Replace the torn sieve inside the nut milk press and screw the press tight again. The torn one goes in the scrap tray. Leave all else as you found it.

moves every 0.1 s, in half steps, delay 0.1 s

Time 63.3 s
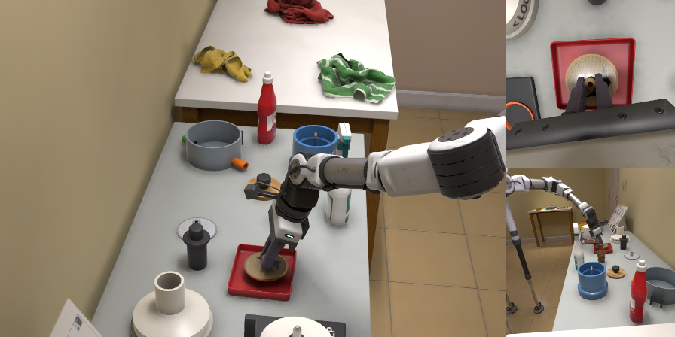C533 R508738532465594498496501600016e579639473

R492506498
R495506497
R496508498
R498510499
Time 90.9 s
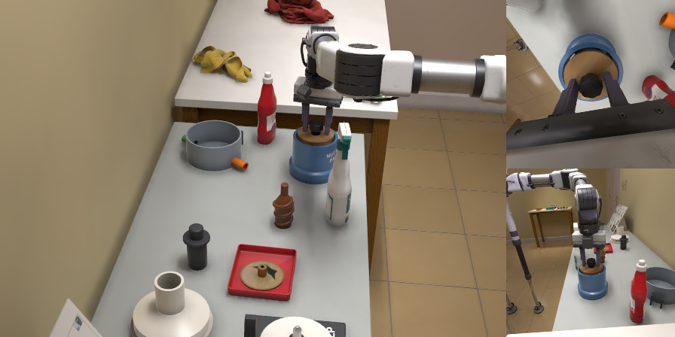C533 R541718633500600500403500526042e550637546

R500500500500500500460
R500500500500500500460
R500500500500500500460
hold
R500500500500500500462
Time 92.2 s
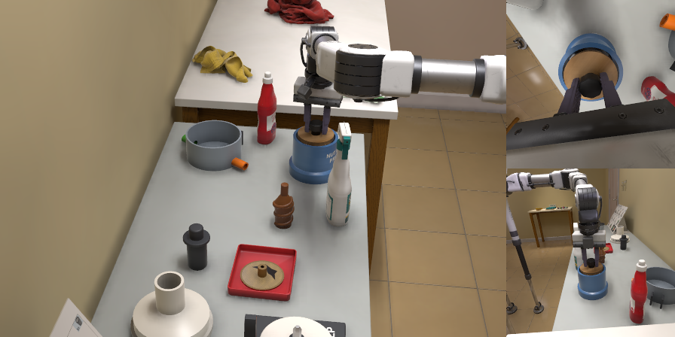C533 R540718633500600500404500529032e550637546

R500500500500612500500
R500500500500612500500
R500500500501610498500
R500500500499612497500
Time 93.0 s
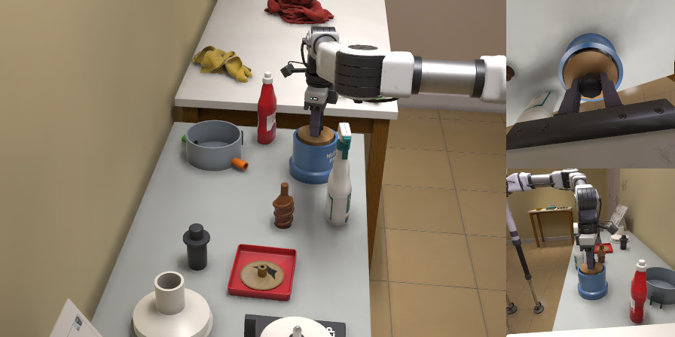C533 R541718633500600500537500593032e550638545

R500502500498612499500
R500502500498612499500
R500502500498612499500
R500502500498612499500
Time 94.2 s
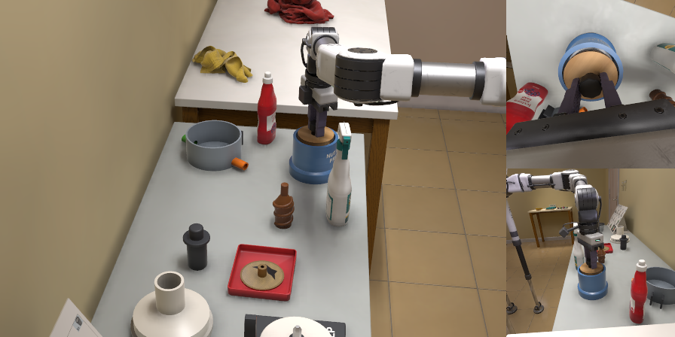C533 R540718633500600501526501404032e550639545

R500502500498612499500
R500502500498612499500
R500502500498612499500
R500502500498610499500
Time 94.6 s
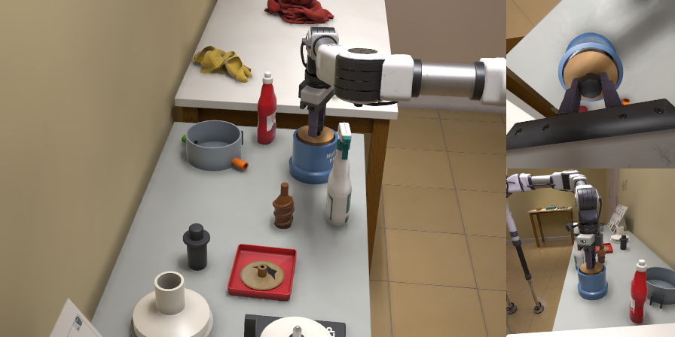C533 R540718633500600501446501416032e550639545

R500502500498610499500
R500502500498604499500
R500502500497566501500
R500502500497524501500
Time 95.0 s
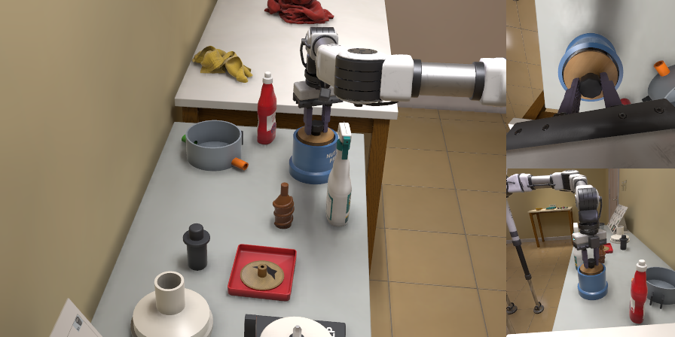C533 R540718633500600501403501476032e550639545

hold
R500502500500500500500
hold
hold
R500502500500500500511
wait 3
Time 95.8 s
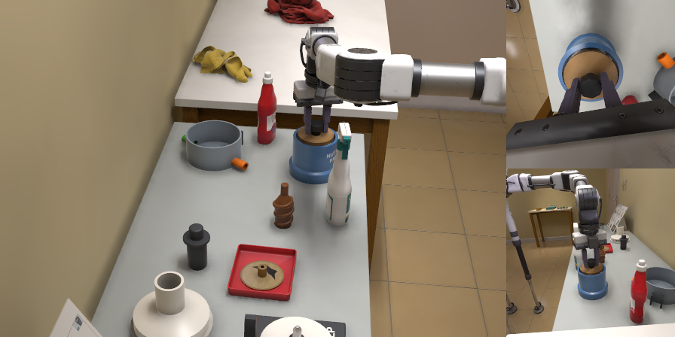C533 R540718633500600500402501481032e550639545

hold
hold
R500498500499492502500
R500498500499452502500
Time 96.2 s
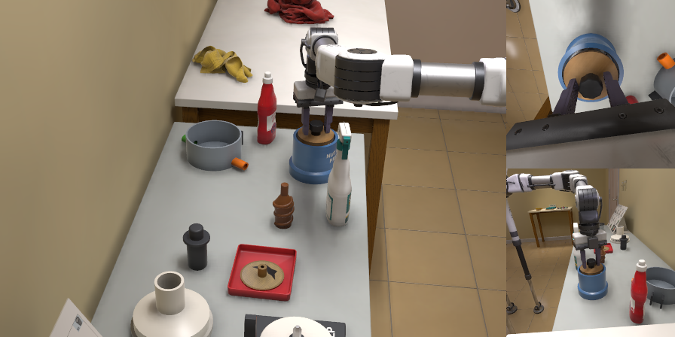C533 R540719633500600500402501481043e550639545

R500500500500412500500
R500500500500392500500
R500500500500388500500
R500500500500388500500
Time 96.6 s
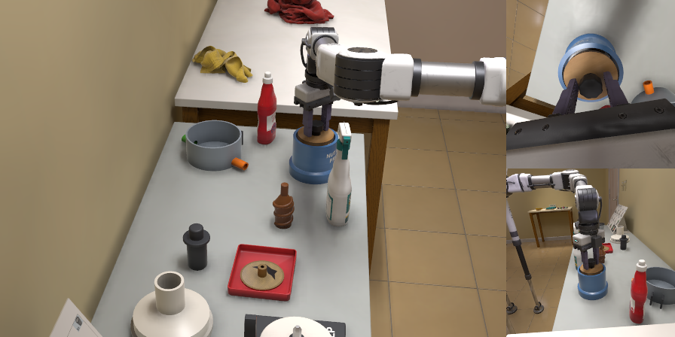C533 R540718633500600500426500433043e550639545

R500500500499388502500
R500500500499388502500
R500500500502388501500
R498500499502388501500
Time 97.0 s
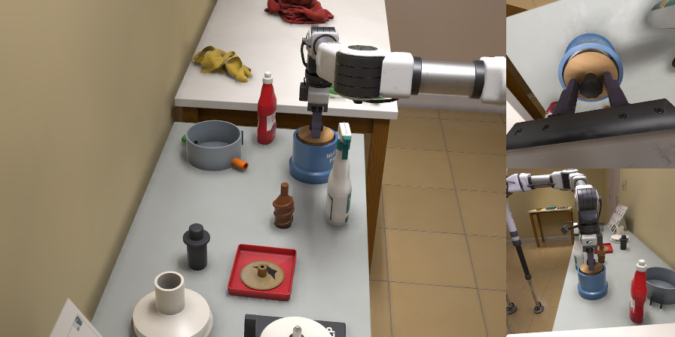C533 R541718633500600500499500400043e550638546

R500500500500388500500
R500500500500388500500
R500500500499388502500
R500500500499388502500
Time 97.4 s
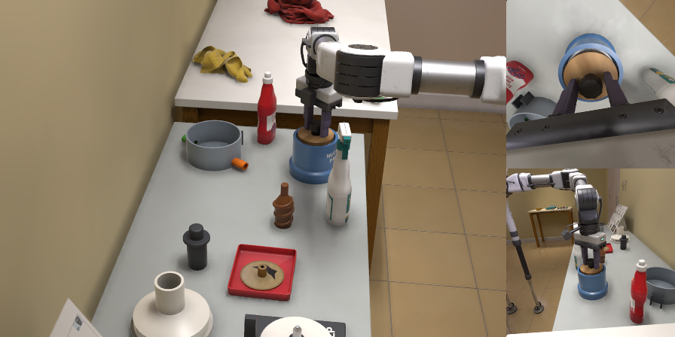C533 R540718633500600500574500432043e550638546

R500500500500388500500
R498500499500388500500
R500500500500388500500e498516495
R502500501499390502500
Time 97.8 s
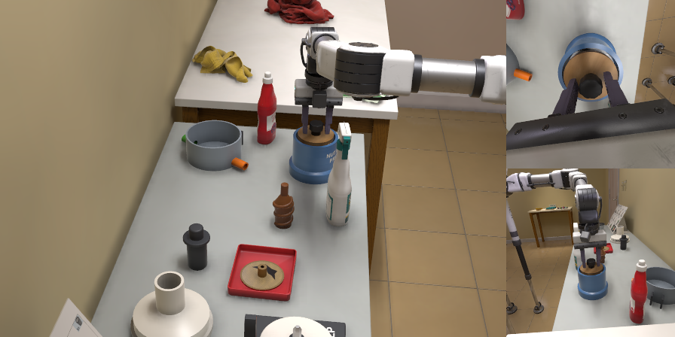C533 R540718633500600500600500509043e550637546

R500502500499388502500
R500500500501388503500
R500500500502388501500
R500500500500388500500
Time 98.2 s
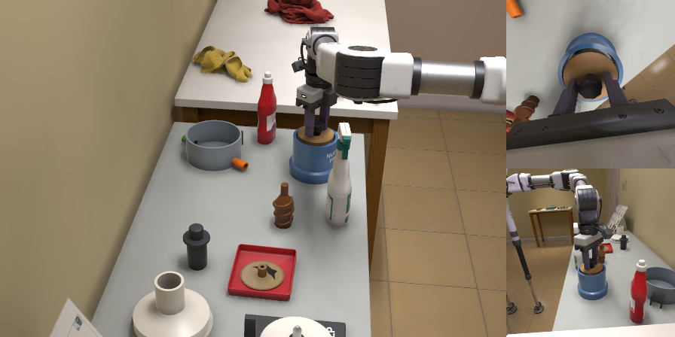C533 R541718633500600500560500580043e550638546

R500500500500388500500
R500500500499388502500
R500500500499388502500
R500500500500388500500e498504499
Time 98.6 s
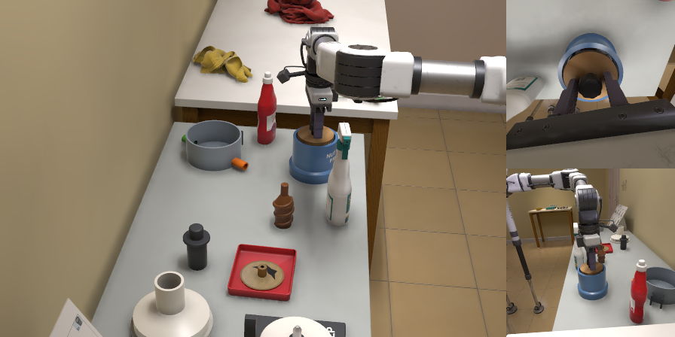C533 R540718633500600500481500598043e550638546

R500500500500388500500
R500500500500388500500
R500500500499396502500
R500500500499436502500
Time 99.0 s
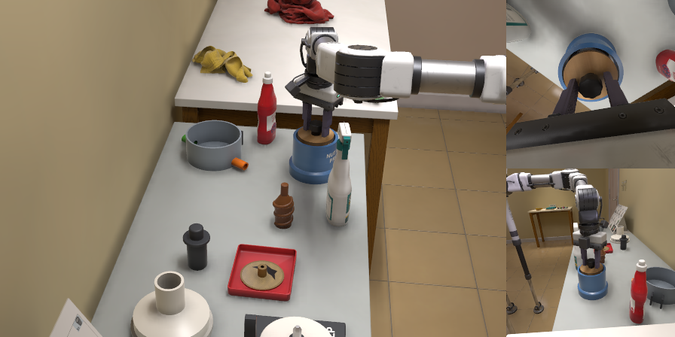C533 R541718633501600500415500552043e550638546

R500500500500476500500
hold
R500500500500500500460
R500500500500502500460
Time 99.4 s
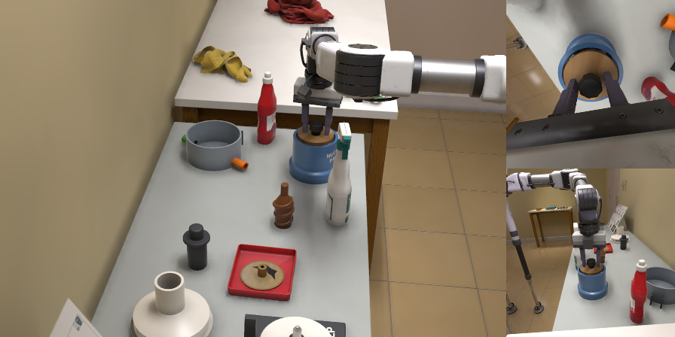C533 R540718633500600500403500525043e550638546

R500500500500502500460
R500500500500500500500
R500500500500500500466
hold
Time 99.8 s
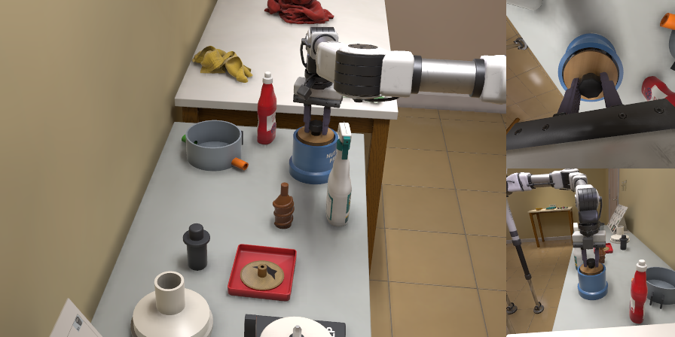C533 R540718633500600500403500526032e550638546

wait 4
R500500500500546500500
R500500500500592500500
R500500500501610498500
R500500500501612498500
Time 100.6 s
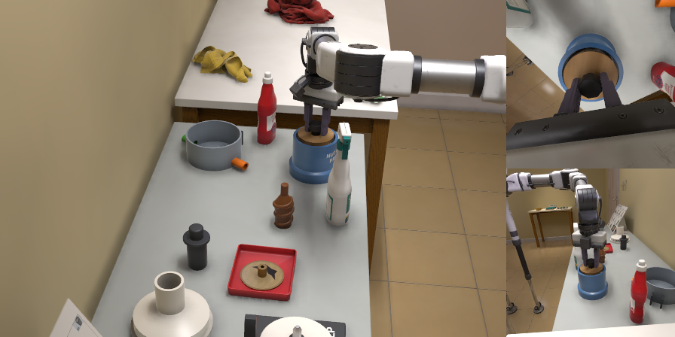C533 R541718633500600500417500556032e550638546

R500500500501612498500
R500500500499612497500
R500500500498612499500
R500500500498612499500
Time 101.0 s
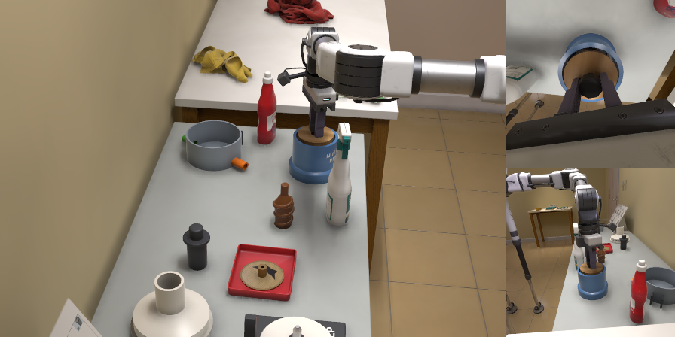C533 R541718633500600500486500599032e550638545

R500500500498612499500
R500500500498612499500
R500500500498612499500
R500502500498612499500e499508502
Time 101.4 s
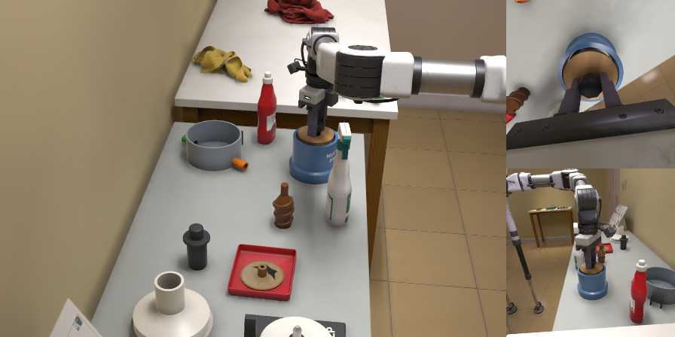C533 R541718633500600500564500577032e550638545

R499502502498612499500
R499502502498612499500
R499502502498612499500
R499502502498612499500
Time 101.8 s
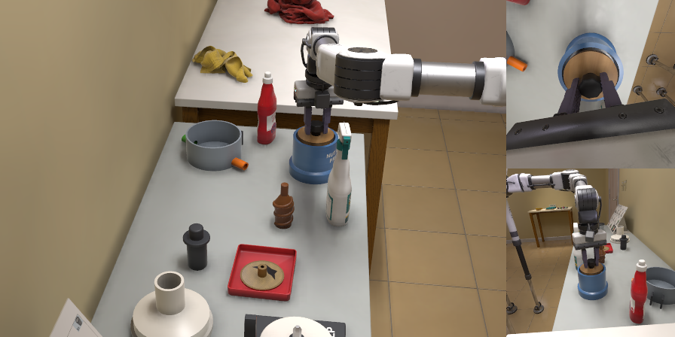C533 R540718633500600500600500505032e550639545

R500502500499612497500
R502502501499612497500
R502502501499612497500
R502502501499612497500
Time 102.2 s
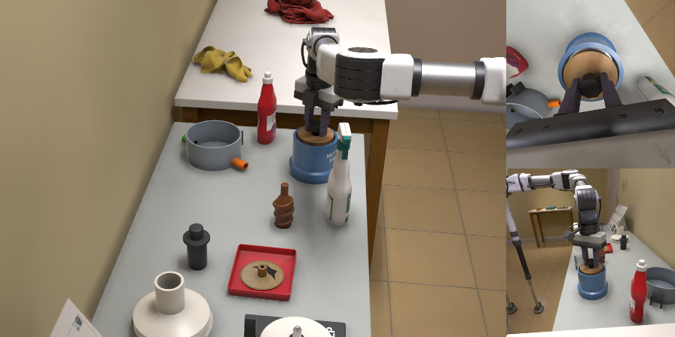C533 R540718633499600500571501429032e550639545

R502502501499612497500
R502502501498612499500
R502502501498612499500
R502502501496612498500
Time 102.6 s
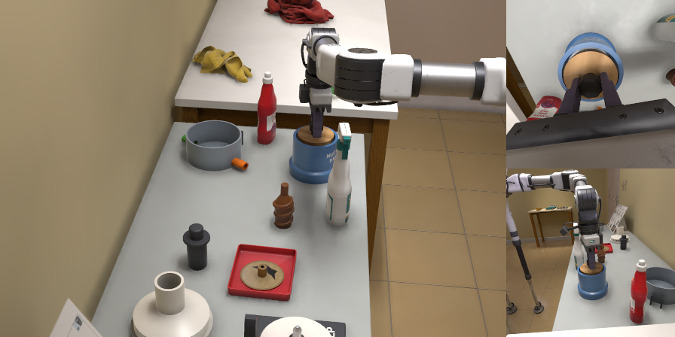C533 R540719633499600501495501400032e550639545

R500502500496612498500
R500502500498612499500
R500502500498612499500
R500502500497604501500
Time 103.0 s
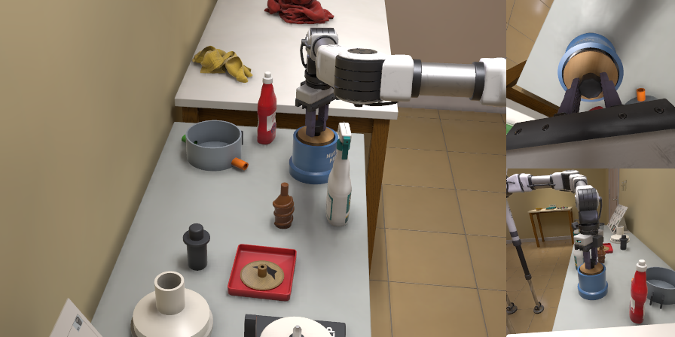C533 R540719633500600501423501436032e550639545

R500502500497564501500
R500502500499524502500
hold
hold
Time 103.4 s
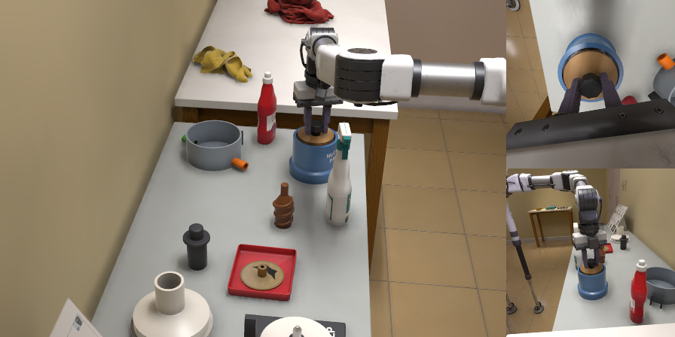C533 R540719633500600501402500481032e550639545

R500502500500498500511
hold
hold
hold
R500500500499492502500
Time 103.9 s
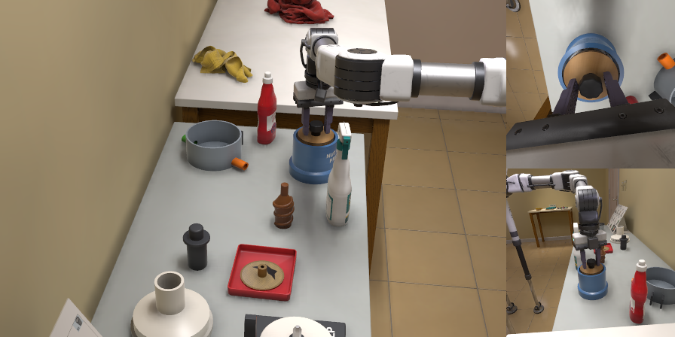C533 R541719633501600500402501481043e550639545

R500498500499454502500
R500498500500412500500
R500500500500392500500
R498500499500388500500
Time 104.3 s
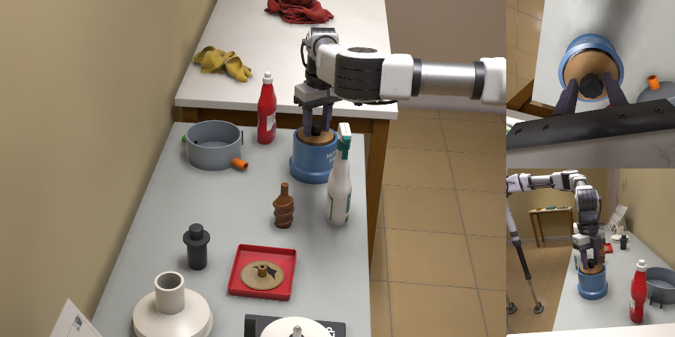C533 R541719633500600500419500441043e550639545

R500500500500388500500
R500500500499388502500
R500500500499388502500
R500500500500388500500
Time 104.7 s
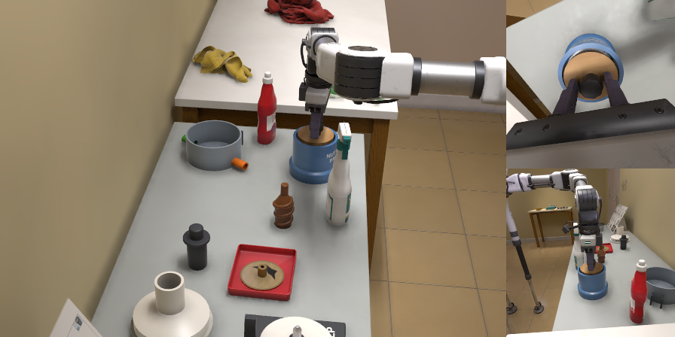C533 R541719633500600500489500401043e550638546

R498500499502388501500
R498500499499388502500
R500500500499390502500
R500500500500390500500
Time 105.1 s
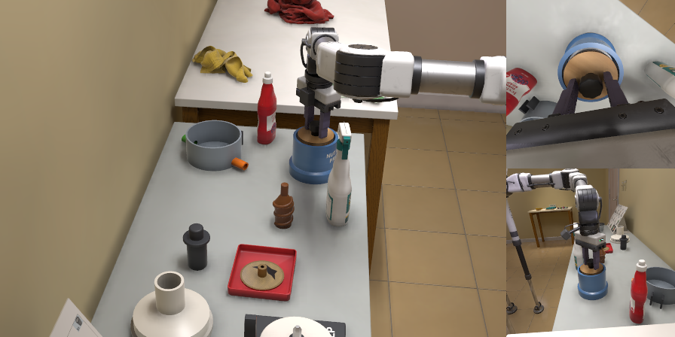C533 R540719633500600500566500425043e550638546

R500500500502388501500
R500500500499388502500
R500500500499388502500
R500500500500388500500
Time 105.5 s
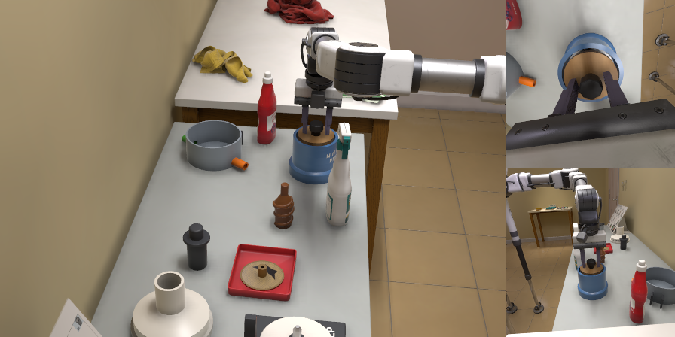C533 R540719633500600499600500498043e550637546

R500500500502388501500
R500500500502388501500
R500500500500388500500
R500500500500396500500e498524495
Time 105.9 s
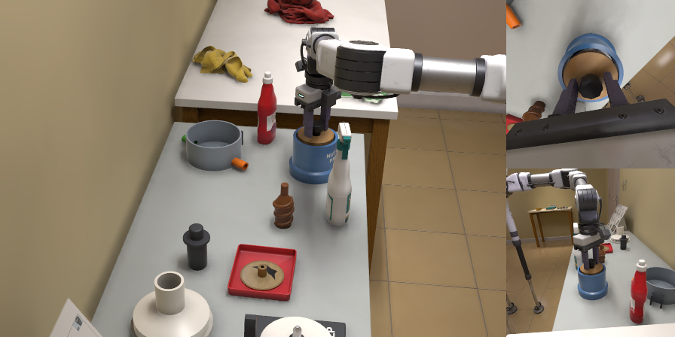C533 R540719633500600500569500573043e550636546

R500500500499434502500
hold
hold
R502500501500500500460
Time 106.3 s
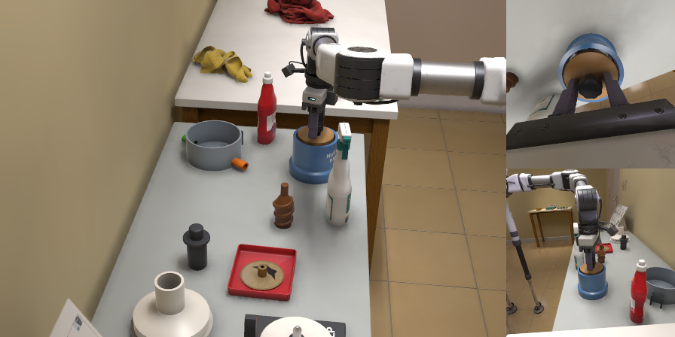C533 R540719633500600500535500594043e550639546

R500500500500500500460
R500500500500500500460
hold
R500500500500500500465
hold
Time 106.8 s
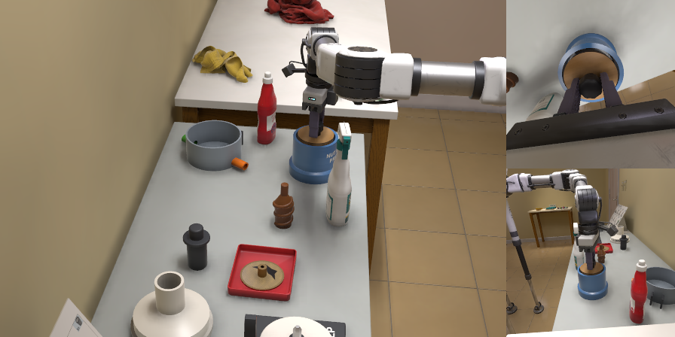C533 R540719633500600500535500594032e550639546

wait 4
R500510500
R500516500501508498500
R500518500501546498500
R500518500501588498500
R500518500501610498500
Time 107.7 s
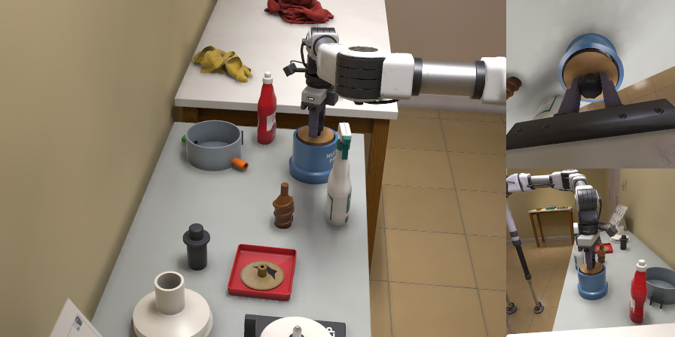C533 R540719633500600500547500588031e550639546

R500518500499614497500
R500518500499612497500
R500518500499612497500
R500518500499614497500
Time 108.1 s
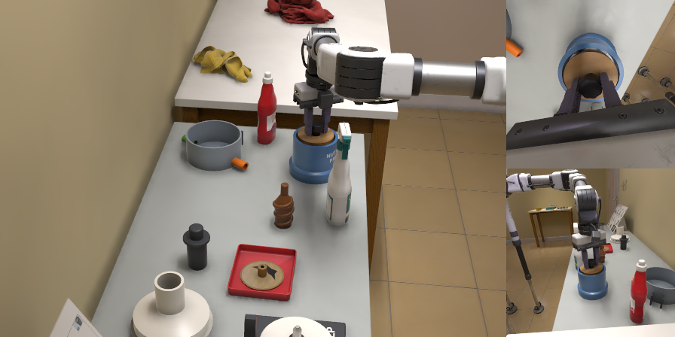C533 R540719633499600500597501526031e550639546

R500518500499614497500
R500518500499612497500
R500518500497608496500
R500518500496592498500
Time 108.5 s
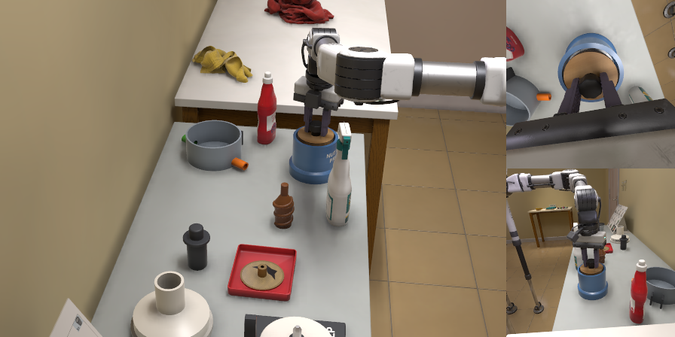C533 R540719633499600501584501446031e550639545

R500518500496574498500
R500518500496556498500
R500518500496544498500
R500518500496534498500
